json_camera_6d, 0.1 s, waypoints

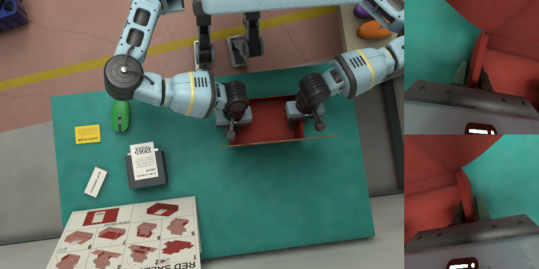R 100 -10 1051, 3 46 89, -100 8 -1, 24. L 324 -34 1055, 3 46 89, -100 10 -2, 24. Base. Camera 1869, 1 -7 -100
{"right": {"position": [0.100, -0.010, 1.051], "rotation": [0.078, 0.884, -0.462, -0.997, 0.083, -0.010], "gripper": 0.024}, "left": {"position": [0.324, -0.034, 1.055], "rotation": [0.094, 0.884, -0.458, -0.995, 0.095, -0.021], "gripper": 0.024}, "base": [0.000, 0.000, 0.000]}

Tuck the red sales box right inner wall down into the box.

{"right": {"position": [0.099, -0.007, 1.050], "rotation": [0.075, 0.871, -0.486, -0.997, 0.081, -0.009], "gripper": 0.026}, "left": {"position": [0.326, -0.033, 1.054], "rotation": [0.097, 0.867, -0.488, -0.995, 0.095, -0.029], "gripper": 0.026}, "base": [0.000, 0.000, -0.001]}
